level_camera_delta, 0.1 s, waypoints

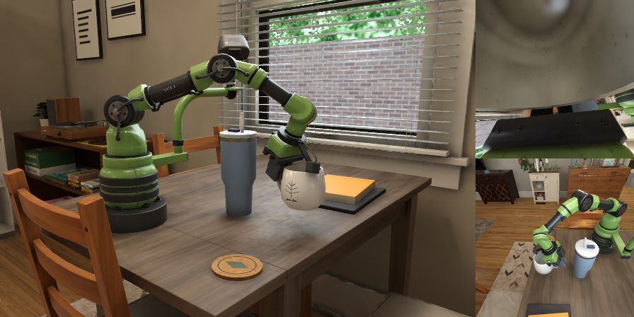R 93 220 951, -31 88 36, -76 0 -65, 10. Camera 340, 0 19 98, 100 1 0

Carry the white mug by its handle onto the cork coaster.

R471500412499511499490
